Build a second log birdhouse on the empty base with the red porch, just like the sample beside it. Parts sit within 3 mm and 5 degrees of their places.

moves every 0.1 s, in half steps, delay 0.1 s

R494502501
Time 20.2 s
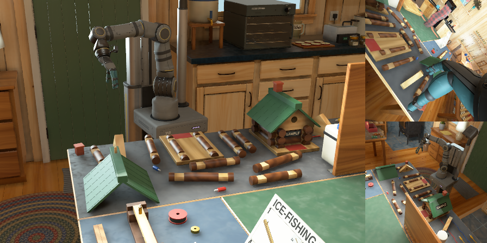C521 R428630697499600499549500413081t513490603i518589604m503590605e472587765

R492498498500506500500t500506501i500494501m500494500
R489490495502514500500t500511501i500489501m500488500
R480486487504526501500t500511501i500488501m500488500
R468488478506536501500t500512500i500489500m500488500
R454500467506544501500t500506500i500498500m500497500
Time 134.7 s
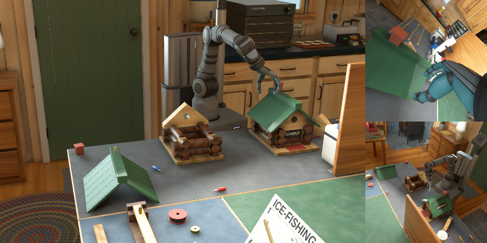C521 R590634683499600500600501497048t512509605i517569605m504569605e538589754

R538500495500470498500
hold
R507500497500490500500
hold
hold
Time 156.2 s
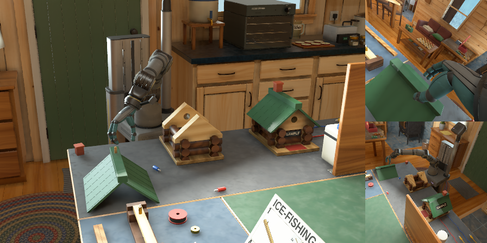C521 R452652593512596476410500456047t512510605i517569605m504569605e476608697

R476536482492528498500
R487524493
hold
hold
hold
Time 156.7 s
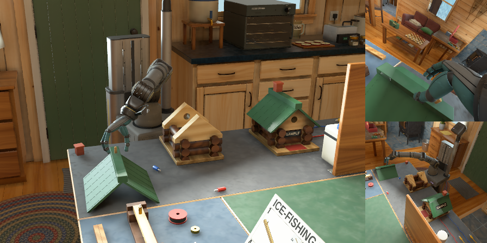C521 R448658589508595470404500473047t512510605i517569605m504569605e476615691

hold
hold
hold
R497504503
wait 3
R496518499500502500500
R497534497
R497550497
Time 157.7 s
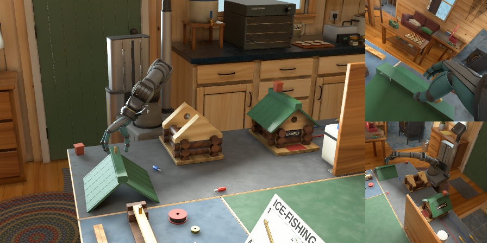C521 R448658589508595470404500473047t512510605i517569605m504569605e476615692

R498558500
R498554501
R497544503
R498528501
hold
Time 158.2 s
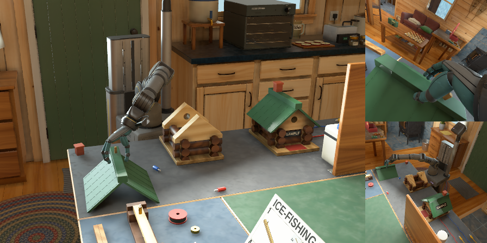C521 R448667589508595470403500474047t512510605i517569605m504569605e477618690

hold
hold
hold
R495502503t500503500i500497500m500497500
Rt500506500i500495500m500495500
R496502501
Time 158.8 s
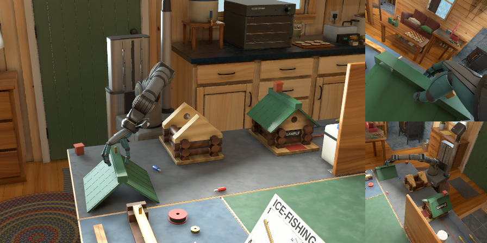C521 R448669589508595470403500474045t512511605i517568606m504568605e478618690

Rt500505500i500495500m500495500
Rt500505500i500495500m500495500
Ri500495500m500495500
Rt500505500i500494500m500495500
Rt500500499i500494500m500495500
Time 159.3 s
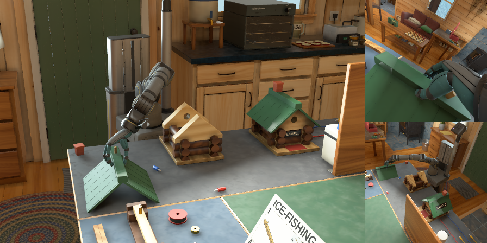C521 R448669588508595470403500474031t513517605i517560606m504560605e478618690

Rt500505499i500497499m500499499
Rt501514497i500492498m500497499
Rt502523494i500488496m500495498
Rt502524493i500486496m500493498
Rt502524492i500485495m500492497
hold
Rt502523493
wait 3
R495482503500496500500
R497460503500492500500
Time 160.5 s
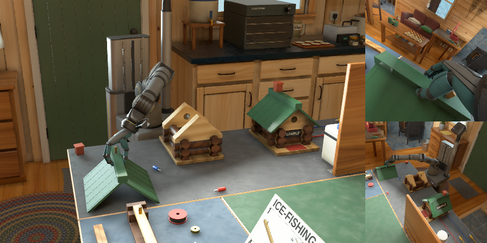C521 R448669588508595470403500474027t513519604i518558605m504559605e478618690

R500438508500478500500
R503424513500466500500
R509420521500454500500e495448540
R514420528500450498500
R521424534500446498500
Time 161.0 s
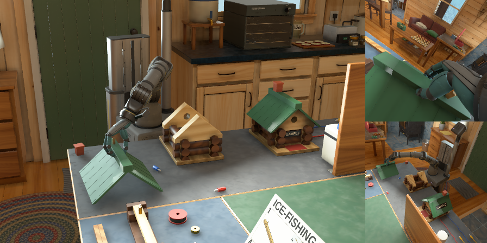C521 R448661589511595471407500464027t512519604i518558605m504559605e475612694

R524428538500446498500
R527434543500446500500
R528436546500446500500
R532440549500446500500
R534442549500446500500t504524493i499485496m500492498
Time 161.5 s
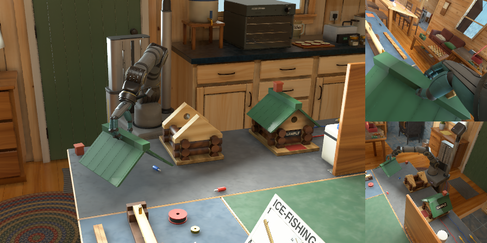C521 R454646597521595478427500432027t512519604i518558605m504559605e470600706

R535444551500446498500
R537446554500444498500
R539450554500444498500
R540452557500444500500
R540454557500446500500
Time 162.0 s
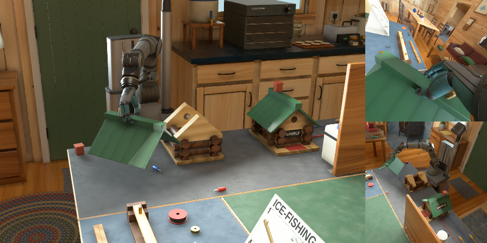C521 R462636607528595486455500410027t513520605i518559605m504559605e464593716

R540456557500446500500
R540458557500446498500
R542460559500446498500
R542462559500444498500
R543466560500444500500
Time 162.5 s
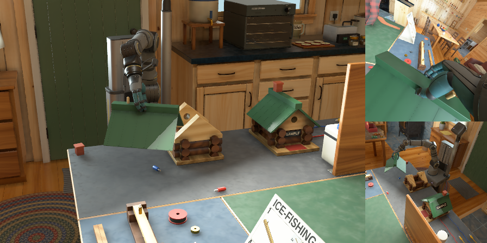C521 R469628616530595495486500401027t513520605i518559605m504559605e461590724

R543468560500444500500
R543470560500446500500t502523492i499484495
R543472560502446499500
R543474560502446499500
R543476560502446499500
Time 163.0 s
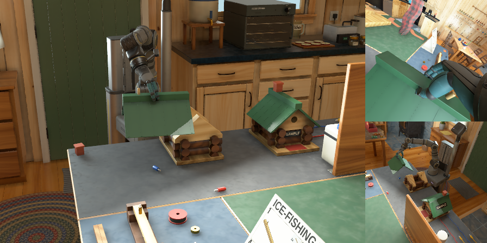C521 R479621629530595507525500403026t513520605i517559605m504559605e459589728

R543480560500446498500
R543482560500444500500
R543484560500444500500
R543488560500446500500
R543490560502446499500t501523493
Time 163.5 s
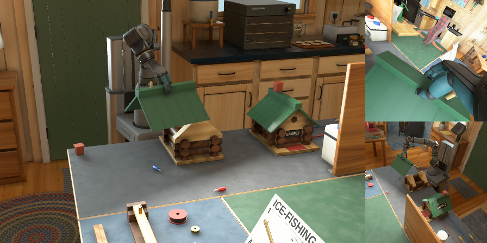C521 R488617640525595517557500418026t513520604i517559605m503559605e459588730

R543494560502446499500
R544496558502444499500
R542500555500446500500
R542504555500446500500
R541508555500446500500
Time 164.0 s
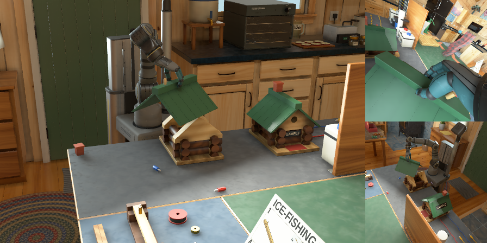C521 R497616652518595525582500443027t512520604i517559605m503559605e460588730

R539514554500446500500
R537520552500446498500
R538526550502446499500
R534532547502444500500
R533540545502444500500
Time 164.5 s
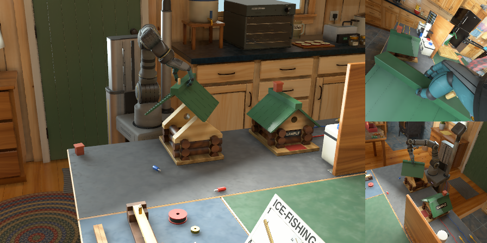C521 R505619662508595530597500475027t512520604i517559605m503559605e461589729

R529550542500446500500
R528560539500446500500
R521568532500448500500
R516574526500452500500
R510570517500462498500
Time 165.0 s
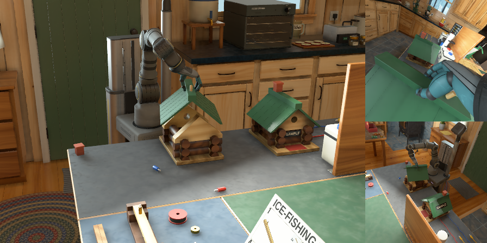C521 R511628669497595531599500510027t512520604i517558605m503559605e464590726

R504560511500470498500
R501540506
R497522503500490500500
hold
R496502501
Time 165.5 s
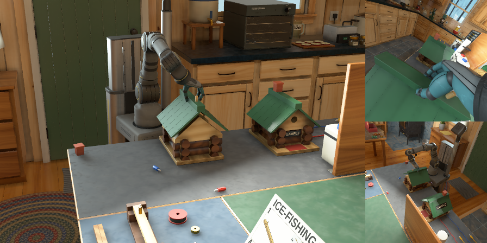C521 R512639671491595530596499529027t512520604i517558605m503559605e466591723

hold
hold
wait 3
R494498499
hold
hold
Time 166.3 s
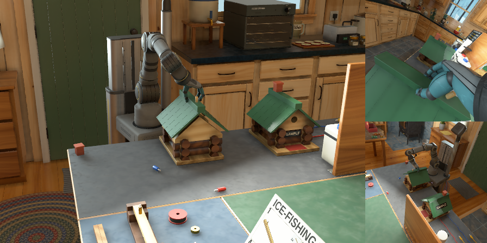C521 R512639671491595530596500530027t512520604i517558605m503559605e466591722

R496500501
hold
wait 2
R498504501500500498500
R498508501
R498514501
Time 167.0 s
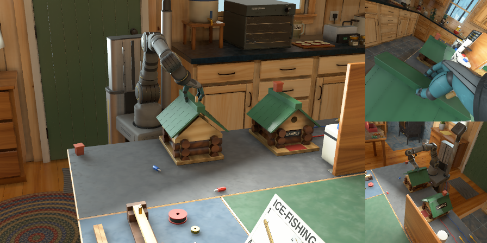C521 R512639671491595530596500530027t512520604i517558605m503559605e466591722

R495516503
R495516503
R495516503
R496516501
R496516501m501491497
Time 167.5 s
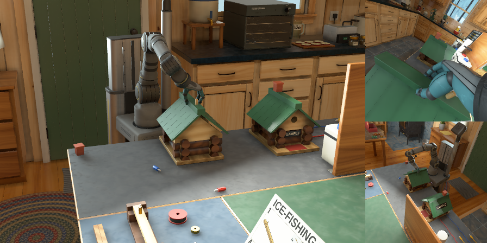C521 R512642672492595530596499530027t512520604i517558605m503559605e466591722

R496516501
R496516501
R496514501
hold
hold
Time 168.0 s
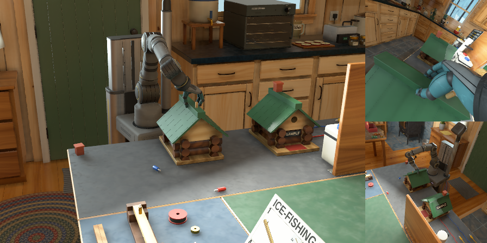C521 R512645672492595530595499530027t512520604i517558605m504559605e466591722

R496502501
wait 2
R496502501500498498500t502515496i500490497m500494498
Rt500504500i500498500m500499500
Rt500499500i500501500m500501500
Rt500499500i500501500m500501500
Rt500498500i500502500m500502500
